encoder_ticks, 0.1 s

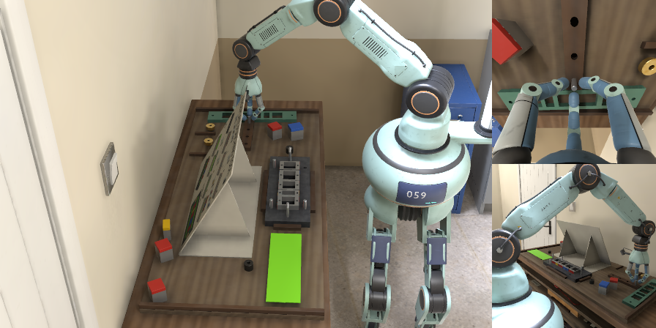R joints 111 48 84 8 51 4, -225 -548 59, -1 0 -100, -50 -87 0, 20, tips 0 -18 146, 16 9 147, -16 9 147. Torso joints 286. Base. Camera 1689 -372 1165, -82 -8 -56, -8 100 -3
3306,2590,3007,2144,2624,2091,20,0,-18,146,16,9,147,-16,9,147,286,0,0,2048

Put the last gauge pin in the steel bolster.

3307,2590,3007,2144,2623,2091,13,0,-13,146,11,6,147,-11,6,147,287,0,0,2048
